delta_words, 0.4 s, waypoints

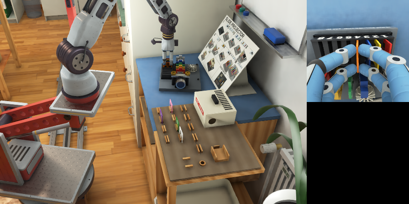R 71 841 1464, 1 100 4, 7 -4 100, 1, tips 19 -9 146, 18 8 147, -18 8 147, -18 -9 147. Base. Camera 924, -1 61 79, 100 1 0

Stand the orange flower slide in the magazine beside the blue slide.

R right 0 open 14t500494500i500509500m500509499r500493500 B500500500
